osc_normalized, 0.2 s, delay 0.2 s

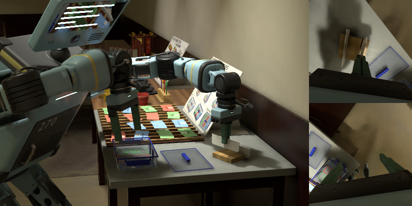R 476 -138 187, 17 0 -98, -1 -100 0, 110. L 668 236 72, 0 0 -100, -42 -91 0, 2. Base. Camera 1130 -1359 625, -41 88 -25, 91 42 0

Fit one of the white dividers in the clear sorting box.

[0.000, 0.000, 0.000, 0.000, 0.000, 0.000, -1.00, -0.290, -0.097, 0.034, 0.007, 0.005, 0.245, 0.95, 0.000, 0.000, 0.000]
